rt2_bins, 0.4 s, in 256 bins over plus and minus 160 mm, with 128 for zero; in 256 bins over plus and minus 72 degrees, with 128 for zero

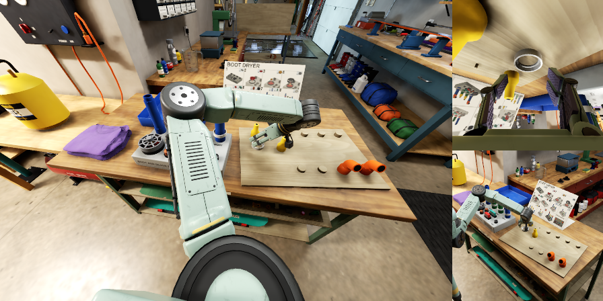R 768 -60 67, 41 44 -80, -74 68 0, 74. Base. Camera 235 13 517, 69 11 -72, 16 -99 0

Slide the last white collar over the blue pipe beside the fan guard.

0 128 129 112 128 127 121 99 128 128 128
